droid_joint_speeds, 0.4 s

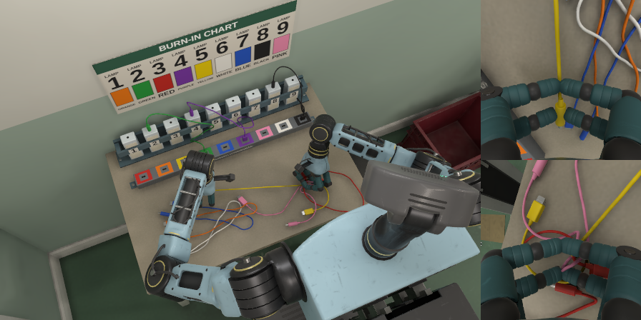R joints 26 23 -49 89 64 -98 26, 343 -71 825, -44 27 -86, 87 38 -32, 0, tips 19 -4 109, 19 6 110, -19 7 110, -19 -5 109. L joints 27 42 -43 99 48 -92 17, 446 240 845, 0 0 -100, -94 33 0, 0, tips 19 5 108, 19 -7 109, -19 -11 108, -19 11 108. Torso joints 772. Base. Camera -32 303 2125, 39 -14 -91, -37 -93 -1

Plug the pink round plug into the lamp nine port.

[-0.03, 0.07, 0.03, 0.06, 0.03, -0.02, -0.01, 1.00, 0.000, 0.000, 0.000, 0.000, 0.000, 0.000, 0.000, 0.000, 0.000, 0.000, 0.000, 0.000, 0.00, 0.00, 0.00, 0.00, 0.00, 0.00, 0.00, 1.00, 0.000, 0.000, 0.000, 0.000, 0.000, 0.000, 0.000, 0.000, 0.000, 0.000, 0.000, 0.000, 0.000, 0.000, 0.000, 0.000]
